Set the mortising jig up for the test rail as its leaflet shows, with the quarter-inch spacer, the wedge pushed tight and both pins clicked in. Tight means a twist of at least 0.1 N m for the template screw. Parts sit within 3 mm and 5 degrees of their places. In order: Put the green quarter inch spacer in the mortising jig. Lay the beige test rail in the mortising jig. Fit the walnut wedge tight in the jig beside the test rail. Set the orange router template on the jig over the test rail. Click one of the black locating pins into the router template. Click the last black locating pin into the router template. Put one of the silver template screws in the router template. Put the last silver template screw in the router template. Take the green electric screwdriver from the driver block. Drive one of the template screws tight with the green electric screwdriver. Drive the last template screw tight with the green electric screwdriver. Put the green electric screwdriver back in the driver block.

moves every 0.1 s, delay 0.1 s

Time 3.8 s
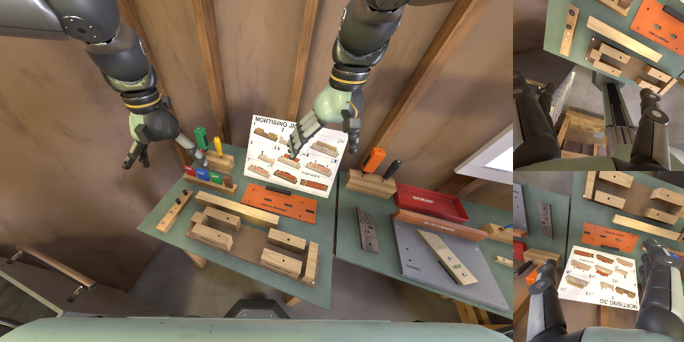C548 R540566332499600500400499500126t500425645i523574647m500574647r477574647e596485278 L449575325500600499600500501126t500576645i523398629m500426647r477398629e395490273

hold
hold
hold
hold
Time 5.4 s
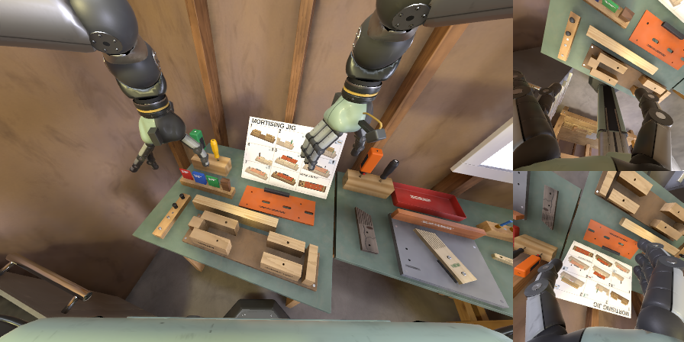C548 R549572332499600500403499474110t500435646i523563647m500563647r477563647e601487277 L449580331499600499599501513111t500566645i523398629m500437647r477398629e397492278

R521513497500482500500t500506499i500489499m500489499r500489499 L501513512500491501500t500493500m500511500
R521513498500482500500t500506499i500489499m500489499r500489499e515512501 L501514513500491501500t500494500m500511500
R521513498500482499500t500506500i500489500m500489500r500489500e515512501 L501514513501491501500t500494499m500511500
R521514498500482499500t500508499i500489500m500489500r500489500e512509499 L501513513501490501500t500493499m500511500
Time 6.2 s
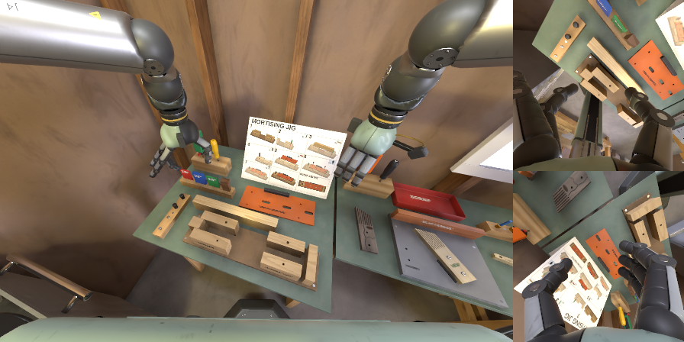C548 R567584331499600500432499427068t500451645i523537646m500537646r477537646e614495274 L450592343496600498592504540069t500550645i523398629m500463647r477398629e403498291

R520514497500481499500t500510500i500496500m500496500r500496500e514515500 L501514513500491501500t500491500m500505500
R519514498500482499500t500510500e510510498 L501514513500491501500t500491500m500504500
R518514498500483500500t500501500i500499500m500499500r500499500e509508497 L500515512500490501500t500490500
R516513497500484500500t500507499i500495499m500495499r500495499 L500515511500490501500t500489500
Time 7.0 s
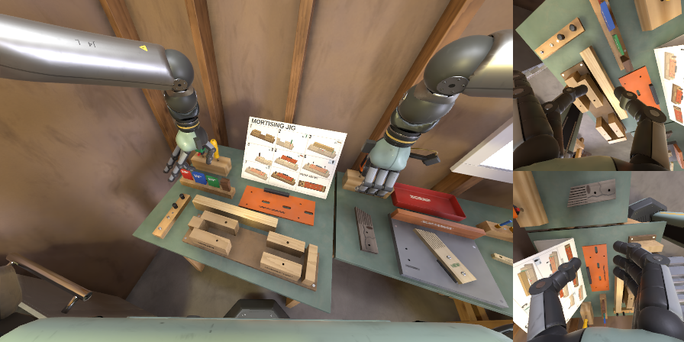C548 R580595330499600499470499405048t500464645i523530646m500530646r477530646e623505272 L450605355495600496576506564041t500534645i523399630m500475646r477399630e409507301

Rt500502500i500501500m500501500r500501500 L500516511500491500500t500497500i500496496r500496496
L500516511500490500500i500496496r500496496
L499516510500490501500i500496496r500496496
L499516509500491501500i500496496r500496496
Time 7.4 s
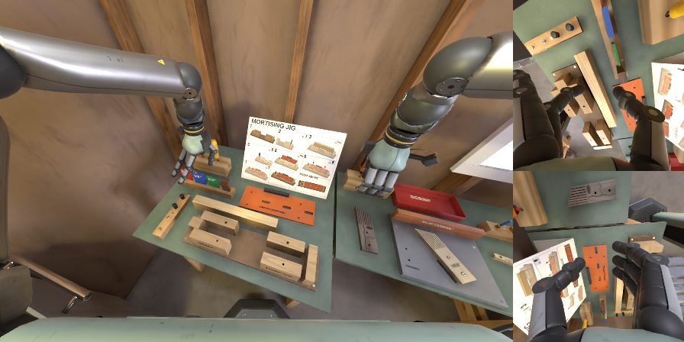C548 R580595330500600500470499405042t500470644i523529646m500529646r477529646e624505272 L450613360495600494566508575042t500531645i523401632m500472646r477401632e413512306

L500517510500491500500i500496496r500496496
L500517510500491500500i500496496r500496496
L499518509500491501500e507522511
L499518508500491501500
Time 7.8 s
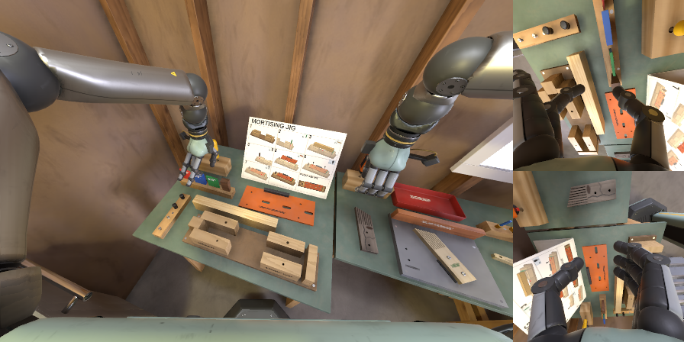C548 R580595330500600500469499405045t500468645i523531646m500531646r477531646e624505272 L450621365495600492555509583042t500531645i523401632m500472646r477401632e416519310

L499518508500490500500
L499518508500491500500i500496496r500496496
L499518506500491500500
L500518505500491500500
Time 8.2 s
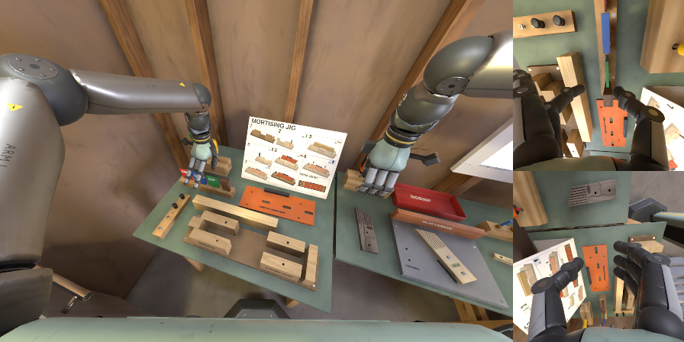C548 R580595330500600500469499405045t500468645i523531646m500531646r477531646e624505272 L450629369496599491543510590042t500531645i523401633m500472646r477401633e419527314

L500517505500492500500i500496496r500496496
L499517504499493500500
L499519502500495500500
L499519500500497500500i500496496r500496496
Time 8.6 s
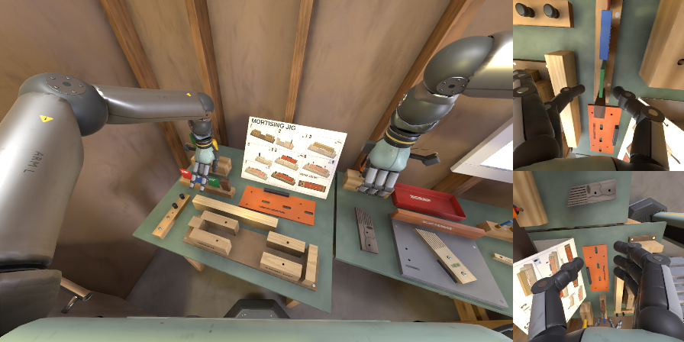C548 R580595330500600500469499405045t500468645i523531646m500531646r477531646e624505272 L450637371497599489532511594042t500531645i523402633m500472646r477402633e421533317

L499515499
L499509499
L499504498
L499501498i500496496r500496496
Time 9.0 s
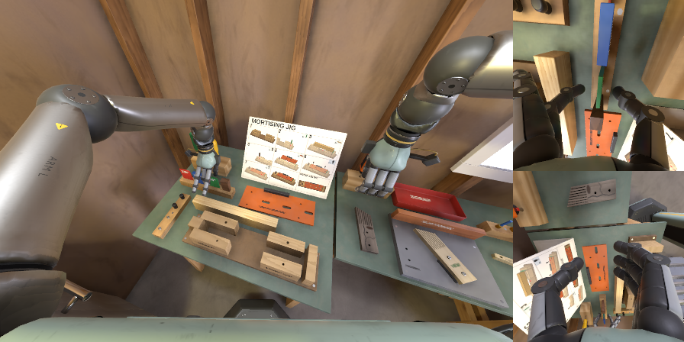C548 R580595330500600499469499405045t500468645i523531646m500531646r477531646e624505272 L450643371497599489530511595042t500531645i523402633m500472646r477402633e422538318

hold
hold
Lr500493494
Li500496496
R499499498 Lr500496496
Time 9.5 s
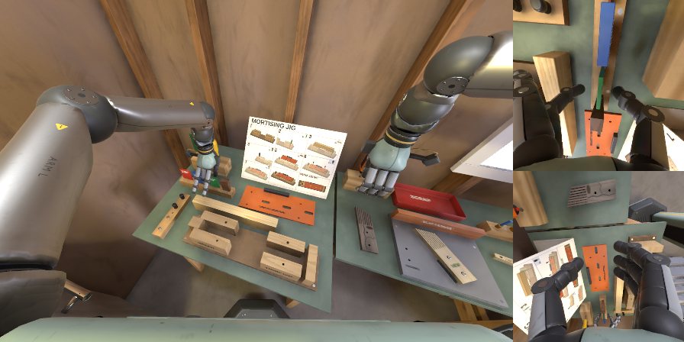C548 R580595330499600500469499405045t500468645i523531646m500531646r477531646e624505272 L450643371497599489530511595042t500531645i523402633m500472646r477400632e422538318

R499498498 L499498498
R499498498
Li500496496r500497497
Lr500496496
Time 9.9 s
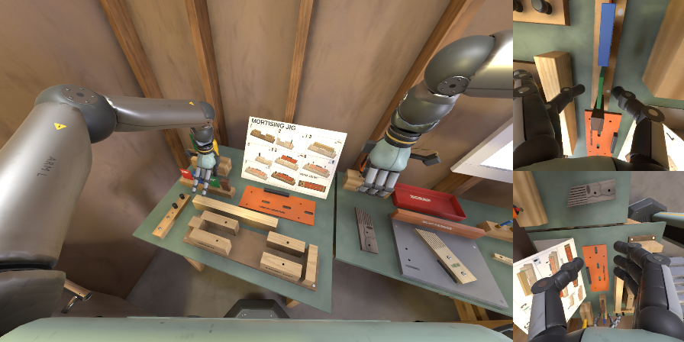C548 R580595330500600499469499405045t500468645i523531646m500531646r477531646e624505272 L450643371497599489530511595042t500531645i523402634m500472646r477401632e422538318

Lr500496496
L499499499t500496500i500495495m500503500
L499499500t500493500m500507500
L500498500t500490500m500510500
Lt500497500m500501500
Lt500492498i500496497m500512497r500497498
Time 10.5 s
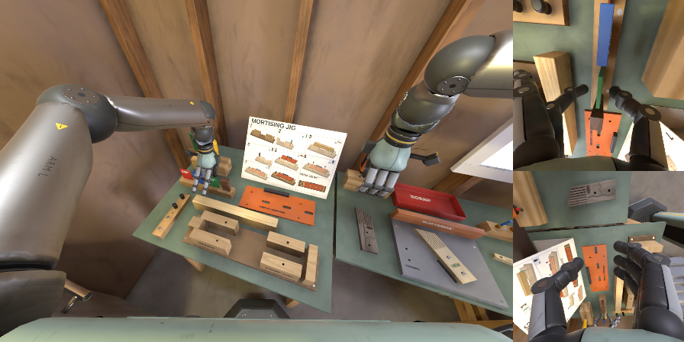C548 R580595330500600499469499405045t500468645i523531646m500531646r477531646e624505272 L450642371497599489530511595028t500525645i523402633m500478647r477402633e422538318

Lt500499500i500495496m500501500r500496496
Lt500496500m500504500
Lt500499500
Lt500488496i500501500m500517493r500502502
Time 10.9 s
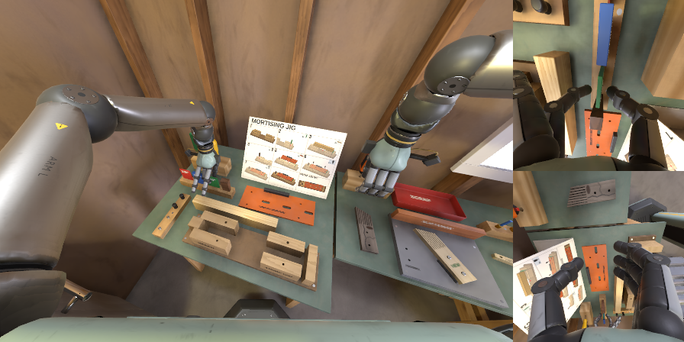C548 R580595330500600499469499405045t500468645i523531646m500531646r477531646e624505272 L450642371497599489530511595022t500521645i523399630m500482646r477399630e422538318

Lt500499500i500499499m500500501r500499499
Lt500497501m500501501
Lt500499502m500498504
Lm500502501r500499499
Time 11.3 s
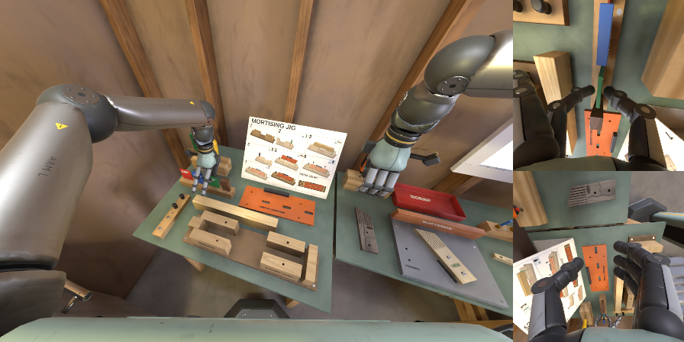C548 R580595330500600499469499405045t500468645i523531646m500531646r477531646e624505272 L450642371497599489530511595013t500517644i523400632m500486646r477398630e422538318

Lt500496500m500504500
Lt500495500m500505500
Lm500505500
Lt500496500m500505500
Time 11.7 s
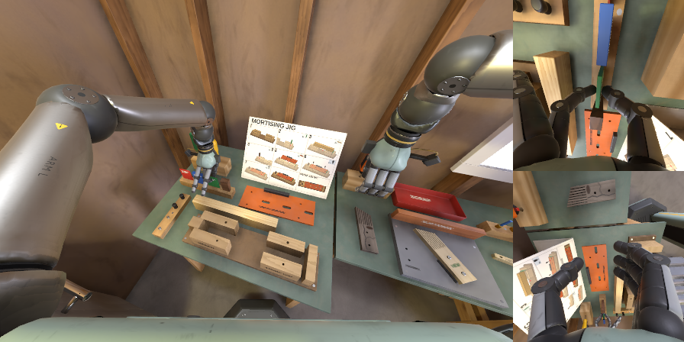C548 R580595330500600499469499405045t500468645i523531646m500531646r477531646e624505272 L450642371497599489530511595005t500513645i523399631m500490647r477398629e422538318

Lt500497499m500505498
Lt500492497i500501501m500513494r500503503
Lt500488494i500504504m500519489r500506505
Li500507506m500518490r500506505
Lt500487494i500508506m500519490r500506505
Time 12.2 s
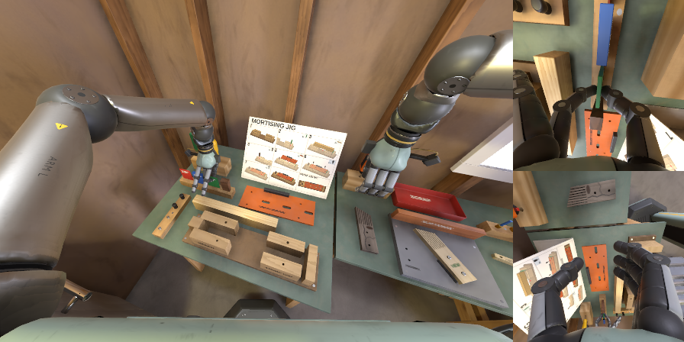C548 R580595330499600499469499405045t500468645i523531646m500531646r477531646e624505272 L450642371497599489530511595001t500512645i523401632m500493646r477400631e422538318

Lt500488495i500506505m500518491r500506505
Li500506504r500507505
Li500505503r500507504
L499494499i500503502r500507504
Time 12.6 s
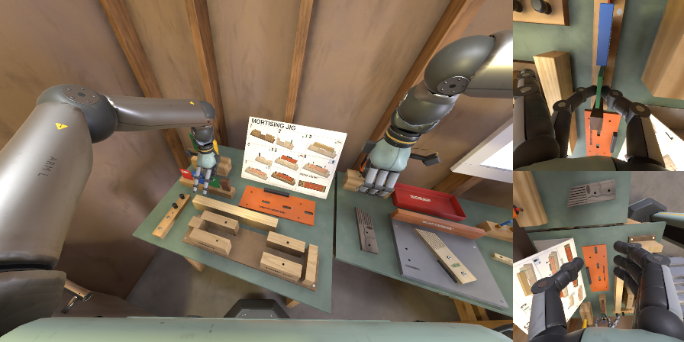C548 R580595330500600499469499405045t500468645i523531646m500531646r477531646e624505272 L450642371497599489530511595001t500511644i523408638m500493646r477407637e422538318

L499485499r500507504
L499477497500499500500r500507504
L497473495500497500500r500507504
L495472486500493500500r500507504
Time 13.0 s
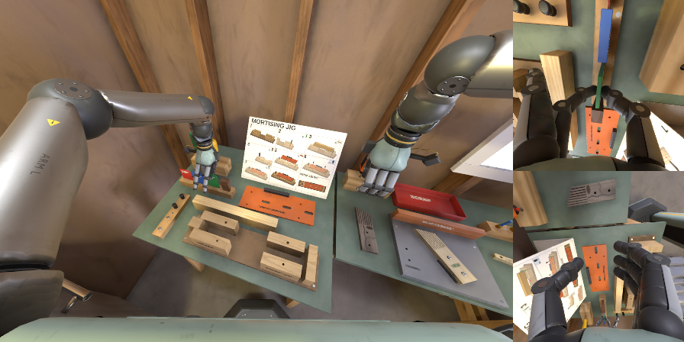C548 R580595330500600499469499405045t500468645i523531646m500531646r477531646e624505272 L450637371497599489530511595001t500511644i523414642m500493646r477415642e421535317

L492473472500488500500
L496475460500485500500
L505479456499483500500e472488485
L516482456499483500500e482489488
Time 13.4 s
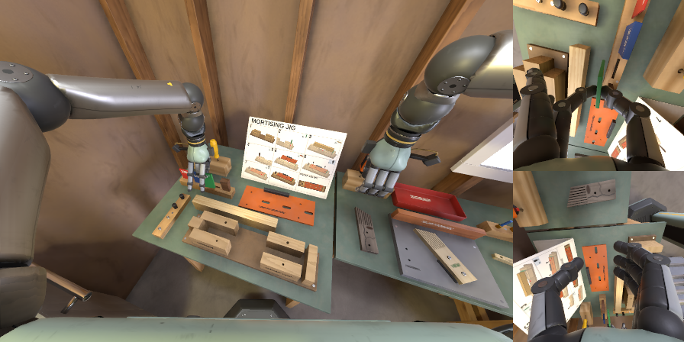C548 R580595330499600499469499405045t500468645i523531646m500531646r477531646e624505272 L448626360498599490514510598001t500511644i523414642m500493646r477422645e409528311

L525485458499483500500e492486491
L532489460499482500500e499488495
L536491463499483500500
L538493465499483499500
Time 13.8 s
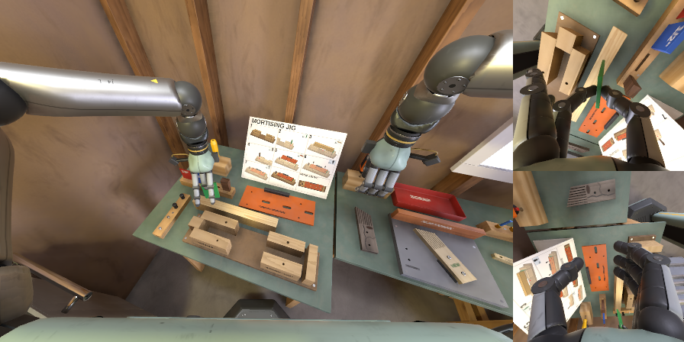C548 R580595330500600499469499405045t500468645i523531646m500531646r477531646e624505272 L458619343501599490488510599001t500511644i523414642m500493646r477422645e404522306

L539495468499483499500
L540496469499483499500
L542496470499483500500
L543497471499482500500e526501511
